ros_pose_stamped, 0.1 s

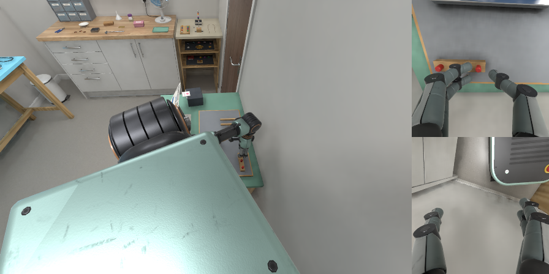R 184 -266 627, 3 -4 -100, 2 100 -4, 126, tips 0 -75 146, 12 74 147, -12 74 147. L 451 394 927, 0 0 -100, 42 91 0, 28, tips 0 23 145, 12 -22 147, -12 -22 146. Base. Head 65 54. Camera 83 67 1682, 25 53 -81, 90 -43 0
right_pose: {position: {x: 0.1843, y: -0.2657, z: 0.6273}, orientation: {x: 0.010, y: 1.000, z: -0.018, w: 0.016}}
right_gripper: {position: 0.1261}
right_thumb: {thumb_x: 0.0000, thumb_y: -0.0749, thumb_z: 0.1456}
right_index: {index_x: 0.0115, index_y: 0.0736, index_z: 0.1467}
right_middle: {middle_x: -0.0115, middle_y: 0.0736, middle_z: 0.1467}
left_pose: {position: {x: 0.4509, y: 0.3945, z: 0.9271}, orientation: {x: 0.218, y: 0.976, z: 0.002, w: 0.001}}
left_gripper: {position: 0.0276}
left_thumb: {thumb_x: 0.0000, thumb_y: 0.0229, thumb_z: 0.1453}
left_index: {index_x: 0.0115, index_y: -0.0220, index_z: 0.1471}
left_middle: {middle_x: -0.0115, middle_y: -0.0216, middle_z: 0.1464}
base: {forward: 0.0000, left: 0.0000, turn_left: 0.000}
head: {pan: 1.129, tilt: 0.943}

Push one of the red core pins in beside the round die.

right_pose: {position: {x: 0.1844, y: -0.2658, z: 0.6272}, orientation: {x: 0.010, y: 1.000, z: -0.018, w: 0.016}}
left_pose: {position: {x: 0.4523, y: 0.3936, z: 0.9210}, orientation: {x: 0.218, y: 0.976, z: 0.002, w: 0.001}}
left_gripper: {position: 0.0174}
left_thumb: {thumb_x: 0.0000, thumb_y: 0.0179, thumb_z: 0.1453}
left_index: {index_x: 0.0115, index_y: -0.0160, index_z: 0.1461}
left_middle: {middle_x: -0.0115, middle_y: -0.0166, middle_z: 0.1464}
base: {forward: 0.0001, left: 0.0001, turn_left: 0.000}
